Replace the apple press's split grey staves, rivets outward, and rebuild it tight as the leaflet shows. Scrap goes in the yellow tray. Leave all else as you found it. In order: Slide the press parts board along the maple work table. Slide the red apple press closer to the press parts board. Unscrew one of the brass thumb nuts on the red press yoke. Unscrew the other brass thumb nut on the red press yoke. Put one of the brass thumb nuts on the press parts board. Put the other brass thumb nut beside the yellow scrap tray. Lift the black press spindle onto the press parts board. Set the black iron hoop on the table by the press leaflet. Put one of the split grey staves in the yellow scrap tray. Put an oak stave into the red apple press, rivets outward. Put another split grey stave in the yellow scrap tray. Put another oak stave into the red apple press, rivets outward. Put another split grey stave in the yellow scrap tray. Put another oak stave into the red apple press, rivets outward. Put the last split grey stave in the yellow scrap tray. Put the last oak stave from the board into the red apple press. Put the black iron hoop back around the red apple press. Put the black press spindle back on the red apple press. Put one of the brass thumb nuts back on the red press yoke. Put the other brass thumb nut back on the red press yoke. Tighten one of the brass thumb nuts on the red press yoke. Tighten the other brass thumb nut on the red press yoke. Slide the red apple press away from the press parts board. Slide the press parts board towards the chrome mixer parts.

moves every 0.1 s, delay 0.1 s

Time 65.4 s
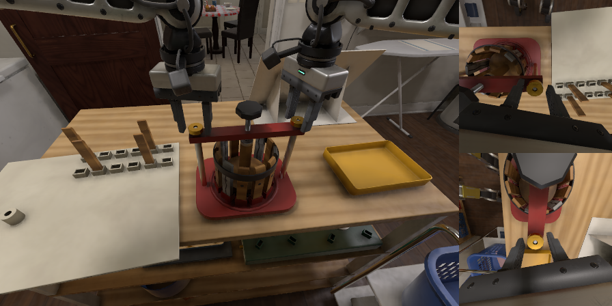C544 R533560340500600500469500595045e585506290 L477560333500600500403500523045e414495300 E505544

R500500500500554500500 L500500500500554500500
R500500500500554500500e498491497 L500500500500554500500e498507503
R500500500500554500500 L500500500500554500500
R500500500500554500500 L500500500500554500500
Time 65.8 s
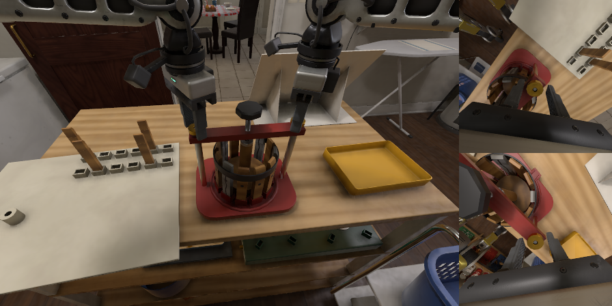C544 R533561340500600500549500587045e584502289 L477560333500600500451500587045e413499302 E505544

R500500500500554500500 L500500500500554500500
R500500500500554500500 L500500500500553500500
R500500500500554500500e496489497 L500500500500553500500e500505502
R500500500500553500500 L500500500500554500500
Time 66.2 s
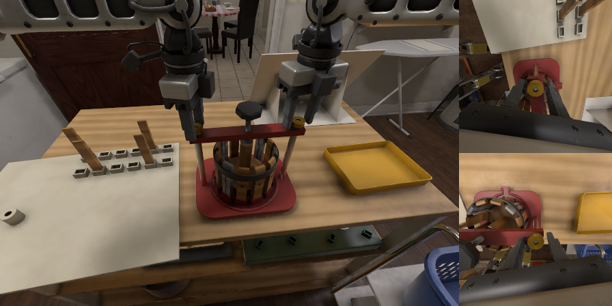C544 R533561340500600500597500524045e583500289 L477560333500600500529500596045e412503303 E505544

R500499500500553500500 L500500500500554500500
R500500500500554500500 L500501500500554500500
R500500500500554499500 L500500500500554500500
R499500499500554500500 L500500500500554500500e500504501
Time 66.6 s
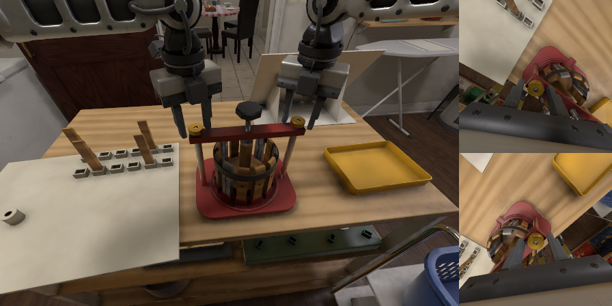C544 R533561340500600500584500445045e582495287 L477561333500600500590500543045e411507304 E505544

R500500500500554500500e493488496 L500500500500554500500
R501500500500554500500 L500500500500554500500
R500499500500554500500 L500500500500554500500
R500500500500550500500 L500500500500550501500
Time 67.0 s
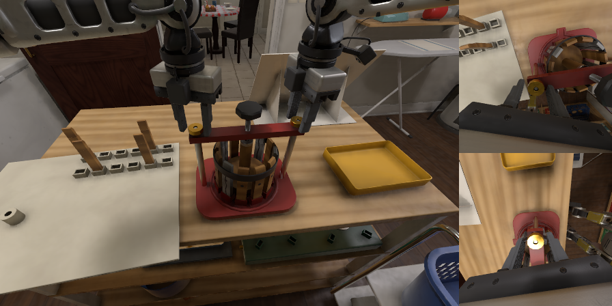C544 R533560340500600500517500401045e579490286 L477560333500600500593500463045e411509305 E505544

R500500500500531500500 L500500500500531501500
R500500500500511500500 L500500500500511500500
hold
R500500500500499500460 L500500500500500500460
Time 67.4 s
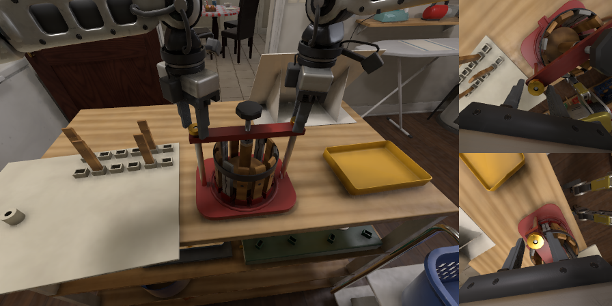C544 R533560340500600500478500402045e577488285 L477560333500600500572500431045e411511305 E505544

R500500500500499500460 L500500500500499500460
R500500500499500500460 L500500500500499500467
R500500500499500500490
R500500500500496500490 L500500501500496500500
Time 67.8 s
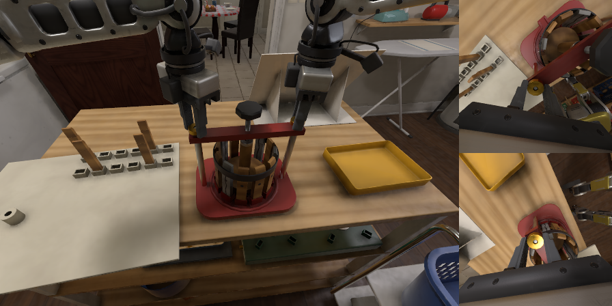C544 R533560340500600500479500402030e577488285 L477560333500600500573500432031e411511305 E505544

R500500500500477500490 L500500501500478500500e500493498
R500500500500457500500 L500500501501457500500
R500500500500448500500 L500500501501447500500
R500500500500446500500 L499500501500445500500
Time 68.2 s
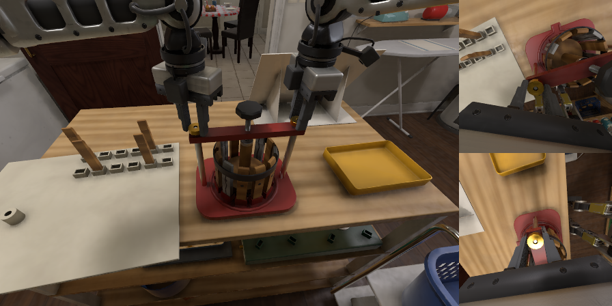C544 R533560340500600500523500403030e578490286 L477560333500600500595500468031e411509305 E505544

R500500500500446500500e505508502 L499500501500445500500
R500500501500446500500 L499500501500445500500
R500500501500446500500 L499500501500445500500e501492498
R500500501500446500500 L499500501500445500500
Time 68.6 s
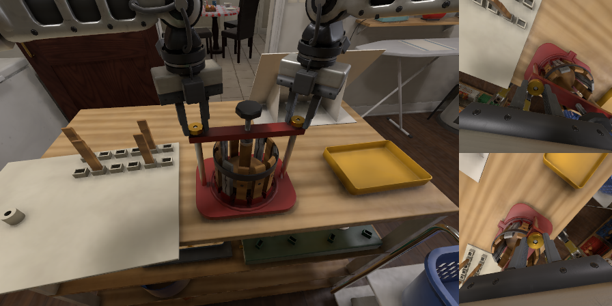C544 R533560340500600500587500450030e581494287 L478560333500600500588500548031e411507304 E505544

R500500501500446500500 L498500501500445500500
R500500501500446500500 L498500501500445500500e501491497
R500500501500446500500 L498500500500445501500
R499500501500446501500 L498500500500445501500
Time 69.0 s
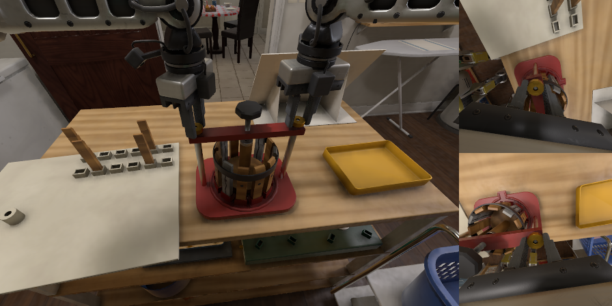C544 R533560340500600500595500530030e583499289 L478560333500600500525500597031e412503303 E505544

R499500501500446501500e503506501 L498500500500445500500
R499500501500446500500 L498500500500445500500
R499500501500446500500 L498500500500446501500e503488496
R499500501500446501500 L498500499499446501500
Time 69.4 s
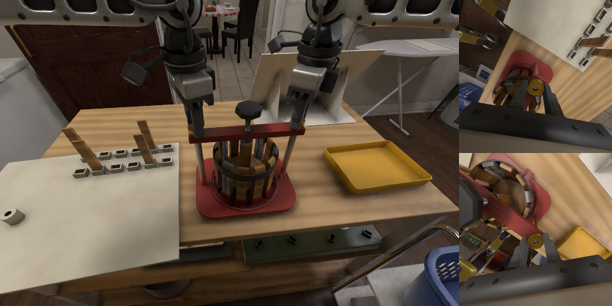C544 R533560340501600500543500590030e584502289 L478560333501600501446500584031e412500302 E505544

R499500500500446501500 L498500499499445500500
R499500500500446500500 L498500499499445500500
R499500500500446500500e501504501 L498500499499445500500e504488495
R499500500500446500500 L499500499500445500500
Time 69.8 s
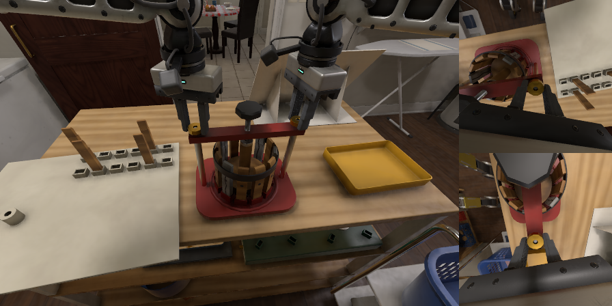C544 R533560340500600500464500593030e585505290 L477560333500600500402500518031e413496301 E505544

R499500500500446500500 L499500499500445500500
R499500500500446501500 L499500499499445500500
R499500500500446501500 L499500499499445500500
R499500500500446500500e500503501 L499500499500446500500e506487494
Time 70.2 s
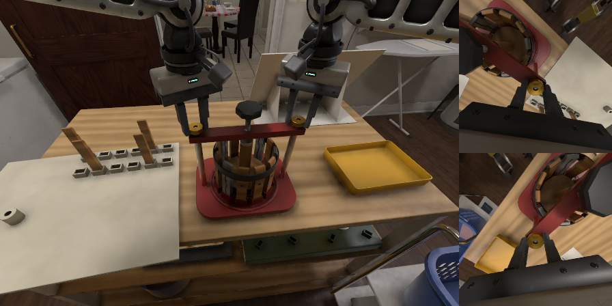C544 R533560340500600500411500546030e586508291 L477560333500600500415500448031e415491299 E505544

R499500500500446500500 L500500499500446500500
R499500500500450500500 L500500499500450500500
R499500500500469500500 L500500499500469500500
R499500500500489500500
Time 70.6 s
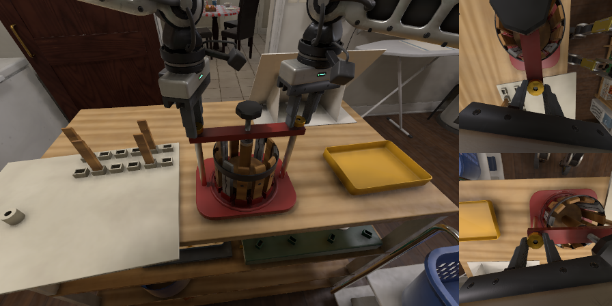C544 R533560340500600500407500464030e586510291 L477560333500600500483500401031e418486296 E505544

hold
L500500500500500500500
R500500500500500500515 L500500500500500500514
hold
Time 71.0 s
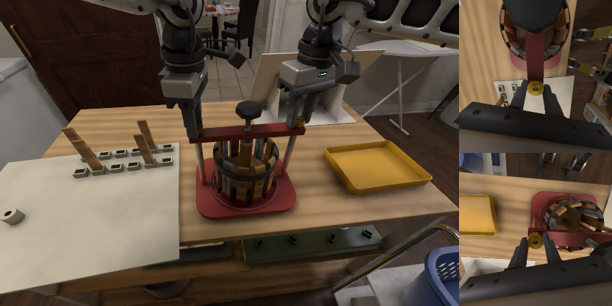C544 R533560340500600500408500460033e586510291 L477560333500600500488500401033e419485296 E505544

hold
R500500500
R500500500500504500500 L500500500500504500500
R500500500500523500500 L500500500500523500500
R500500500500543500500 L500500500500543500500
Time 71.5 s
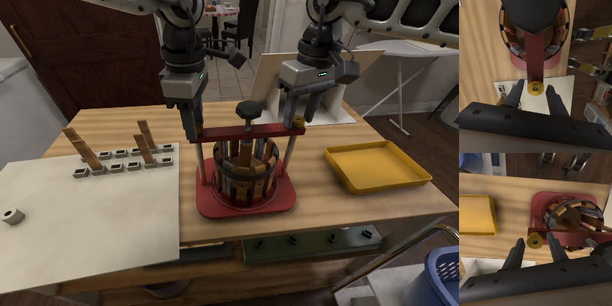C544 R533560340500600500408500462045e586510291 L477560333500600500485500401045e419486296 E505544

R500500500500552500500e500492498 L500500500500552500500e494510505
R500500500500554500500 L500500500500554500500
R500500500500554500500 L500500500500554500500
R500500500500554500500 L500501500500554500500
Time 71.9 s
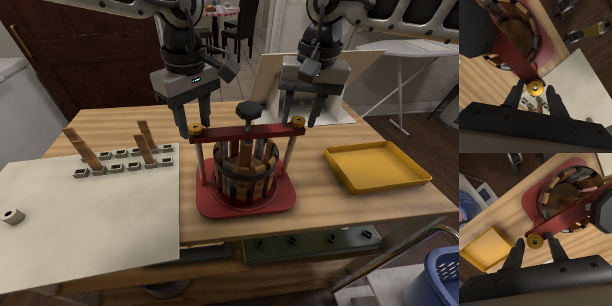C544 R533560340500600500406500533045e586508291 L477560333500600500423500436045e416490298 E505544

R500500500500554500500 L500500500500554500500
R500500500500554500500e499492498 L500500500500554500500e497508503
R500500500500554500500 L500500500500554500500
R500500500500554500500 L500500500500554500500
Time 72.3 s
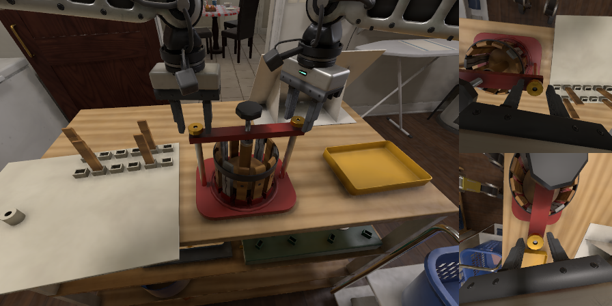C544 R533560340500600500460500591045e585506290 L477560333500600500401500513045e414495300 E505544

R500500500500554500500 L500500500500554500500
R500500500500554500500e498491497 L500500500500554500500
R500500500500554500500 L500500500500554500500e499507502
R500500500500553500500 L500500500500553500500
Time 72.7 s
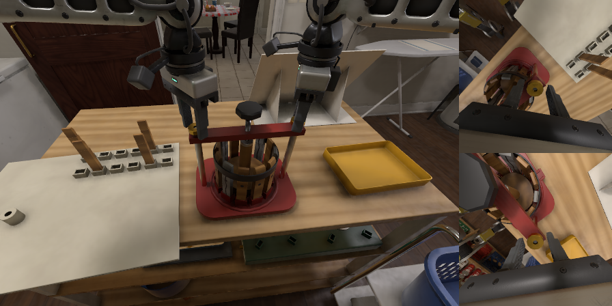C544 R533560340500600500540500592045e584502289 L477560333500600500442500581045e412500302 E505544

R500500500500553500500 L500500500500553500500
R500500500500554500500 L500500500500554500500
R500499500500554500500 L500500500500554500500e499506502
R500500500500554500500 L500500500500554500500
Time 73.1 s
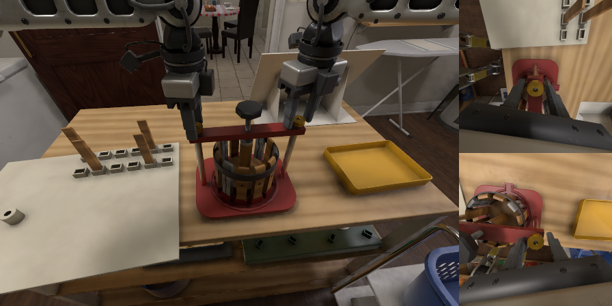C544 R533560340500600500594500534045e583499288 L477560333500600500520500598045e412503303 E505544

R500500500500554500500e494488497 L500500500500554500500
R500500500500554500500 L500501500500554501500
R500499500500554500500 L500500500500554500500
R500500500500554500500 L500500500499554500500e501504502
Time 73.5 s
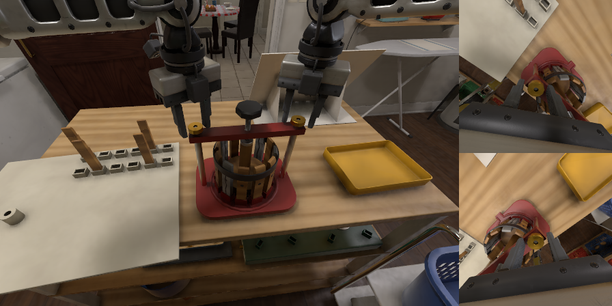C544 R533560340500600500589501454045e582495287 L477560333500600500585500552045e411506304 E505544

R500500500499554500500 L500500500500554500500
R500500500499554500500 L500500500500554500500
R500500500500554500500 L500500500500554500500
R500500500500550500500 L500500500500550500500
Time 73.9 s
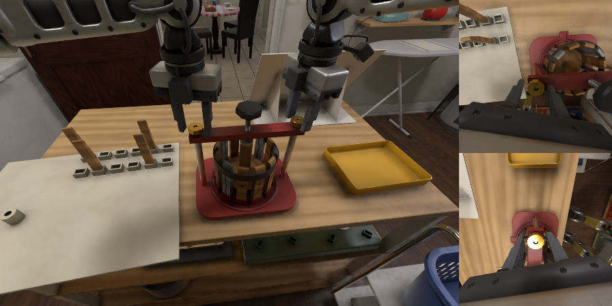C544 R533560340500600500527500404045e579491286 L477560333500600500596500473045e411509305 E505544

R500500500500531500500 L500500500500531500500
L500500500
hold
R500500499500500500460 L500501500500500500460
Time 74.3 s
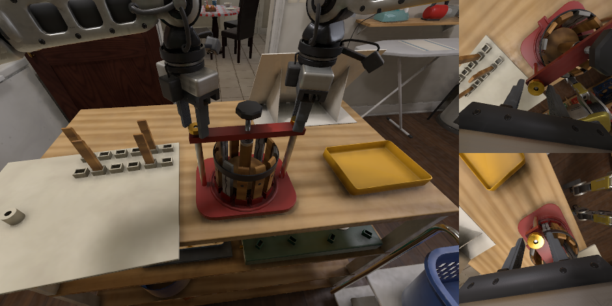C544 R533560340500600500479500402045e577488285 L477560333500600500573500432045e411511305 E505544

R500500499500500500460 L500500500500500500460
R500500500500500500460 L500500500500500500460
R500500500500500500490 L500500500500500501490
R500500500500496500490 L500500500500496501490e501495499
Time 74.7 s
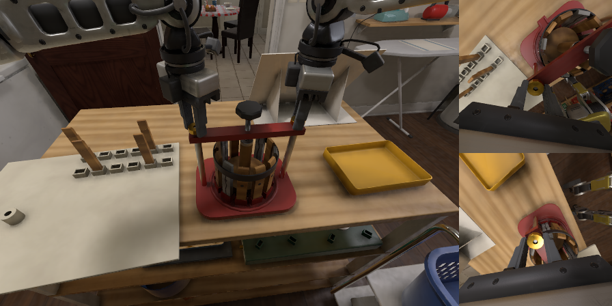C544 R533560340500600500479500402031e577488285 L477560333500600500573500431030e411511305 E505544

R500500500500477500490 L500500500501477500490
R500500500500457500500 L500500501501457500500
R500500500500448500500e505508503 L499500501500448500500
R500500500500446499500 L499500501500446500500
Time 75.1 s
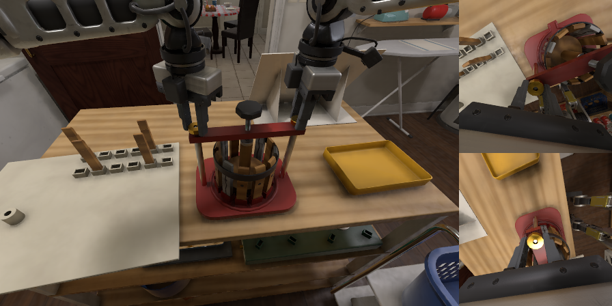C544 R533560340500600500513500401031e579490286 L477560333500600500591500459029e411509305 E505544

R500500500500446499500 L499500501500446500500e500492498
R500500500500446500500 L499500501500446500500
R500500501500446500500 L499500501500446500500
R500500501500446500500 L499500501500446500500
